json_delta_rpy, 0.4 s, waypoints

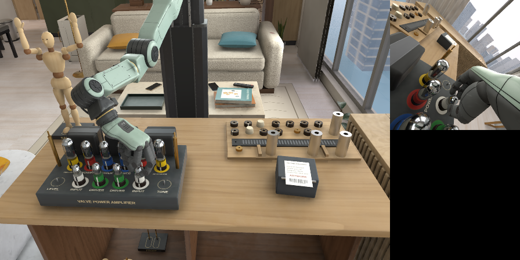R 813 -54 124, 14 -1 -99, 27 96 3, 24, tips 19 35 147, 32 78 149, 6 77 149, -14 52 67. Base. Camera 1511 185 703, -84 -7 -53, -6 100 -4

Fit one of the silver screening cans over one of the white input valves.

{"arm": {"position": {"x": -1.6, "y": 1.0, "z": 10.3}, "grip": 0.27, "thumb": {"thumb_x": 0.0, "thumb_y": -5.9, "thumb_z": 0.9}, "index": {"index_x": 0.0, "index_y": 4.0, "index_z": 0.0}, "middle": {"middle_x": 0.5, "middle_y": 5.5, "middle_z": 0.0}, "ring": {"ring_x": 0.0, "ring_y": -2.0, "ring_z": 5.0}}}
